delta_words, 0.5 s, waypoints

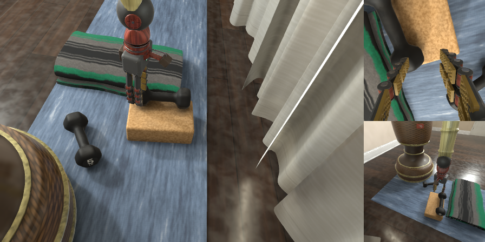R -64 556 562, 2 100 9, -28 10 -96, 55. Camera 734, 10 77 63, 99 -13 0

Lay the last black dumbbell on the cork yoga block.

R left 123 down 22 near 69 tipnear 1 cw 32 open 4
